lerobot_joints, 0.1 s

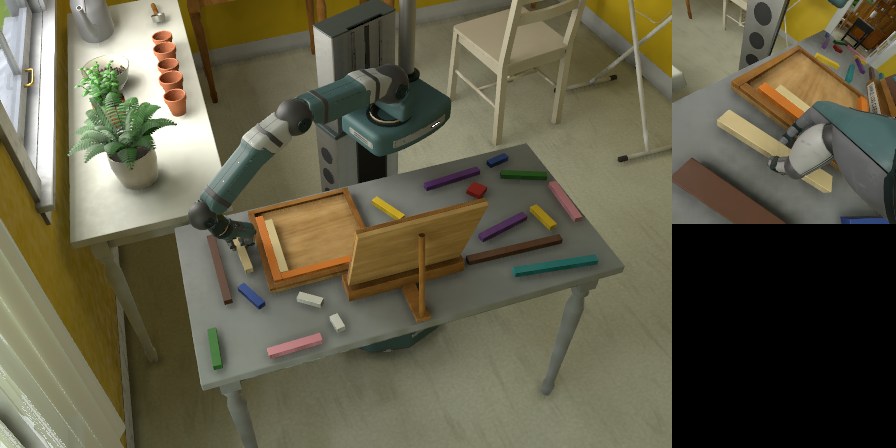R joints 88 75 47 89 -158, 49 -561 782, -23 -8 -97, 28 95 -14, 10, tips 15 29 124, 16 63 125, 6 44 69. Torso joints 620. Base. Camera 1311 -1060 2216, -58 39 -72, 60 80 -5
{"j1.pos": 88.4, "j2.pos": 75.0, "j3.pos": 47.3, "j4.pos": 88.5, "j5.pos": -157.6, "grip.pos": 10, "thumb_x.pos": 15.4, "thumb_y.pos": 28.5, "thumb_z.pos": 123.8, "index_x.pos": 15.7, "index_y.pos": 62.5, "index_z.pos": 124.9, "middle_x.pos": 6.4, "middle_y.pos": 43.7, "middle_z.pos": 69.3, "t1.pos": 619.5, "forward.pos": 0.0, "left.pos": 0.0, "turn_left.pos": 0.0}

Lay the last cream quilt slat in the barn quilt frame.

{"j1.pos": 88.3, "j2.pos": 72.6, "j3.pos": 48.9, "j4.pos": 89.1, "j5.pos": -156.6, "grip.pos": 0, "thumb_x.pos": 16.2, "thumb_y.pos": 39.1, "thumb_z.pos": 121.2, "index_x.pos": 17.3, "index_y.pos": 51.7, "index_z.pos": 121.7, "middle_x.pos": 6.3, "middle_y.pos": 43.6, "middle_z.pos": 67.4, "t1.pos": 619.6, "forward.pos": 0.0, "left.pos": 0.0, "turn_left.pos": 0.0}
